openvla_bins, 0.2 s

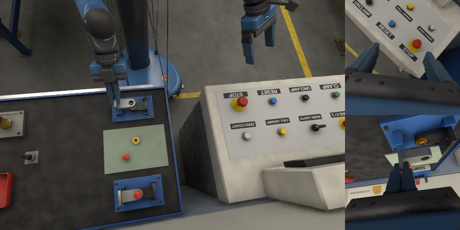R -187 -51 606, 1 84 55, 99 -10 14, 7. L 282 -205 598, 36 68 64, -73 63 -26, 94. Base. Camera 676, 10 -28 -95

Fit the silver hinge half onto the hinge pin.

127 129 132 128 128 128 0 128 128 128 128 128 128 255 128 128 128
